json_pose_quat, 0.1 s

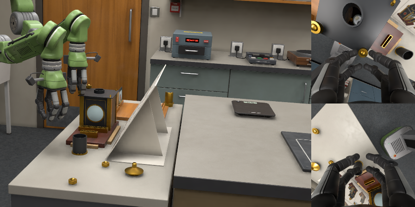R 429 -412 144, 0 0 -100, -83 55 0, 14, tips 18 -15 147, 18 15 147, -18 14 146, -18 -15 147. L 436 -151 169, 0 0 -100, 47 -88 -1, 25, tips 18 20 147, 18 -21 147, -18 -9 143, -18 9 143. Base. Camera 864 -1706 543, -8 97 -25, 99 9 6
{"right": {"position": [0.429, -0.412, 0.144], "rotation": [0.001, -0.473, 0.881, -0.001], "gripper": 0.014, "thumb": [0.018, -0.015, 0.147], "index": [0.018, 0.015, 0.147], "middle": [-0.018, 0.014, 0.146], "ring": [-0.018, -0.015, 0.147]}, "left": {"position": [0.436, -0.151, 0.169], "rotation": [0.002, -0.970, -0.241, 0.001], "gripper": 0.025, "thumb": [0.018, 0.020, 0.147], "index": [0.018, -0.021, 0.147], "middle": [-0.018, -0.009, 0.143], "ring": [-0.018, 0.009, 0.143]}, "base": [0.000, 0.000, 0.000]}

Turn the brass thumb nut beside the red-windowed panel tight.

{"right": {"middle": [-0.018, 0.015, 0.147]}, "left": {"position": [0.441, -0.156, 0.172], "rotation": [-0.001, -0.905, -0.426, -0.001], "gripper": 0.032, "thumb": [0.018, 0.024, 0.147], "index": [0.018, -0.024, 0.147], "middle": [-0.018, -0.020, 0.146], "ring": [-0.018, 0.020, 0.146]}}
